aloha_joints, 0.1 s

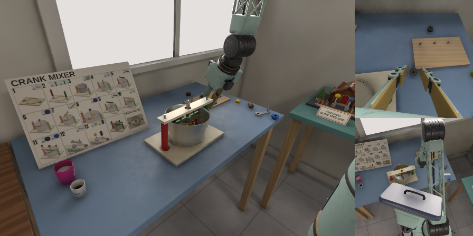R joints -10 42 134 4 -22 0, 712 112 56, 43 5 -90, 11 -99 0, 50. Torso joints 150. Base. Camera -10 607 488, 78 -37 -51, -41 -91 3
[-0.176, 0.739, 2.339, 0.074, -0.381, -0.004, 0.28, 0.150, 0.000, 0.000, 0.000]

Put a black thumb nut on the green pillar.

[-0.177, 0.773, 2.338, 0.076, -0.412, 0.001, 0.28, 0.150, 0.000, 0.000, 0.000]
